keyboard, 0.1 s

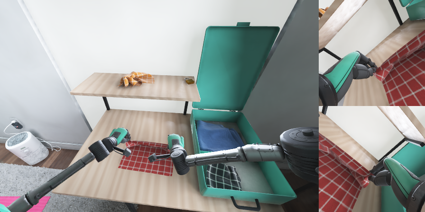R 62 577 374, 2 94 33, 0 -33 94, 0, tips 14 45 124, 23 50 126, 4 50 126, -13 47 122, -27 49 109. L -185 575 411, 6 94 33, -21 33 -92, 0, tips 19 -50 123, 26 -57 127, 5 -41 122, -13 -47 122, -28 -49 109. Base. Head 6 37. Camera 676, 0 63 78, 100 0 0

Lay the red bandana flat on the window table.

R> a2 f7 s13 i1 L> a2 f8 s12 i1
